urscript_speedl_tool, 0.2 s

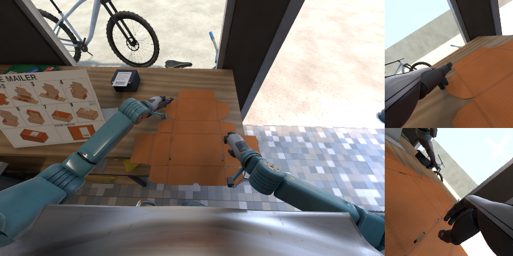R 149 540 257, -2 94 35, -24 -35 91, 23, tips 15 27 124, 21 65 125, 4 65 125. L -136 545 432, 21 97 13, 0 13 -99, 0, tips 65 -96 80, 23 -81 105, 5 -84 111. Base. Head 1 57. Camera 593, 0 84 54, 100 0 0

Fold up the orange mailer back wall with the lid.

speedl(in_tool([0.193, -0.167, -0.055, -0.18, 0.02, -0.53]), a=5) # right
rq_move(214) # right
set_thumb([0.000, 0.011, 0.000]) # right
set_index([0.000, -0.016, 0.000]) # right
set_middle([0.000, -0.016, 0.000]) # right
speedl(in_tool([0.038, -0.209, 0.002, -0.24, 0.15, -0.03]), a=5) # left
rq_move(255) # left
set_thumb([0.000, 0.000, 0.000]) # left
set_index([0.000, 0.000, 0.000]) # left
set_middle([0.000, 0.000, 0.000]) # left
set_base([0.000, 0.000, 0.00])
set_head([0.00, 0.00])
